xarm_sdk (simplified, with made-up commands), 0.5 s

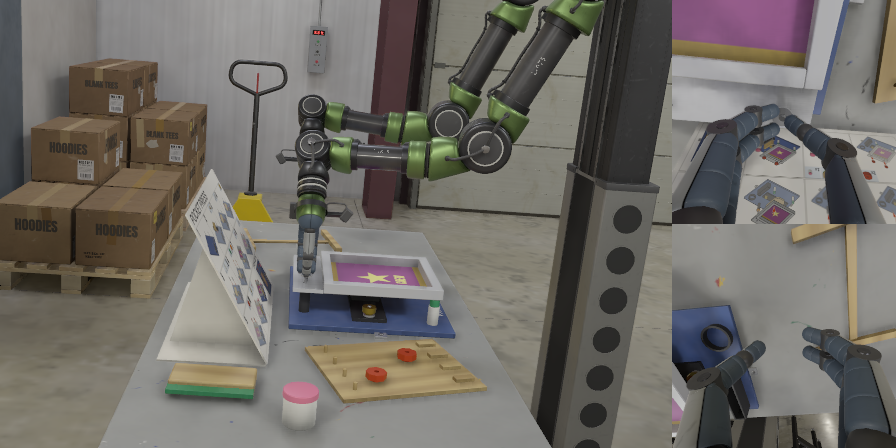R 560 -221 142, 0 0 -100, 0 -100 0, 40, tips 0 -29 145, 12 28 147, -12 28 146. L 564 194 107, 0 0 -100, 1 100 0, 5, tips 0 9 146, 12 -14 147, -12 -11 147. Base. Camera 627 1722 587, -7 -97 -24, -100 5 8
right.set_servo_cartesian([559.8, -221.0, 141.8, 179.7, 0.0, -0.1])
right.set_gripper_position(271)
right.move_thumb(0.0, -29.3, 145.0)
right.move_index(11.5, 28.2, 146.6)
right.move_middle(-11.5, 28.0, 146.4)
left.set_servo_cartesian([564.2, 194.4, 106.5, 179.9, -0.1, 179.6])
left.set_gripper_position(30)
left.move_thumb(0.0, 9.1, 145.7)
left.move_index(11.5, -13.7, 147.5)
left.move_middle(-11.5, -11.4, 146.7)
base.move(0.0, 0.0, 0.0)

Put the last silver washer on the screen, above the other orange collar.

right.set_servo_cartesian([560.0, -220.9, 141.7, 179.7, 0.0, -0.1])
right.set_gripper_position(272)
right.move_thumb(0.0, -29.6, 145.0)
right.move_index(11.5, 28.3, 146.5)
right.move_middle(-11.5, 28.1, 146.4)
left.set_servo_cartesian([564.6, 194.9, 107.7, 179.9, -0.1, 179.6])
left.set_gripper_position(350)
left.move_thumb(0.0, 38.0, 146.1)
left.move_index(11.5, -38.3, 147.2)
left.move_middle(-11.5, -37.4, 147.1)
base.move(-0.1, 0.1, 0.0)
